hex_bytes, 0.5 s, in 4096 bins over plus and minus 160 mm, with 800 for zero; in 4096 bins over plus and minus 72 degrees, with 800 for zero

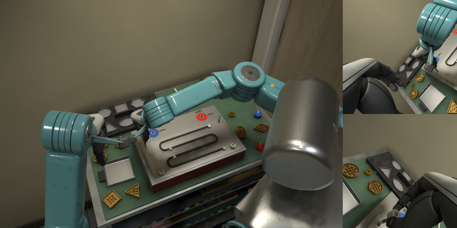R -120 722 576, 0 100 0, -53 0 85, 6, tips 16 31 124, 16 58 126, 6 45 63. L -187 542 395, 0 100 1, 18 1 -98, 59, tips 15 -10 124, 21 -84 126, 4 -84 125. Base. Camera 1683, -2 73 68, 100 3 0

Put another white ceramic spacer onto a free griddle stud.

7E77FF88D800800800FFF80080080080080080080080080080080080080080080060C800800800800800800800800800800800800
